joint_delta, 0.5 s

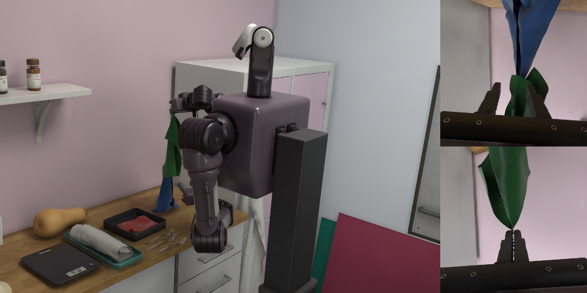R joints 36 18 -27 131 -37 -107 74, 533 -136 1323, 89 -22 -41, 25 97 1, 2. L joints -5 -4 -58 83 39 17 -1, 463 -149 1039, 94 -33 12, 33 94 0, 42. Torso joints 877. Base. Camera -739 1156 1708, 60 -75 -27, -77 -64 6

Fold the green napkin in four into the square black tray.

R501500499500500499501501 L554504461471546468546500 B500500500
